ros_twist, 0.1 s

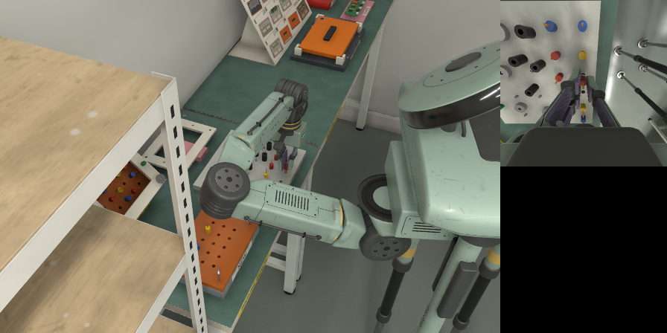R 440 -324 38, 0 0 -100, -94 33 0, 10. Base. Camera 451 755 1094, 6 -71 -71, -100 -8 0

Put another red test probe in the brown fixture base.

twist: {linear: {x: 0.018, y: 0.021, z: 0.172}, angular: {x: 0.00, y: 0.00, z: 0.00}}
gripper: {position: 0.000}
cmd_vel: {linear: {x: 0.000, y: 0.000}, angular: {z: 0.00}}
